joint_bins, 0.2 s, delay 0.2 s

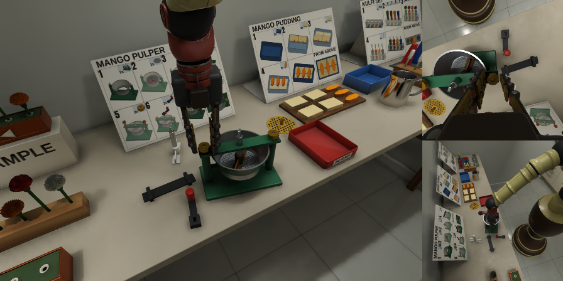R joints -5 25 19 90 0 46 -162, 643 60 151, 1 0 -100, 22 98 0, 34. Torso joints 255. Base. Camera 256 168 506, 72 -24 -65, -37 -93 -7

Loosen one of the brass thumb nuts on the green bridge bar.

128 128 129 127 127 129 220 66 128 128 128 128
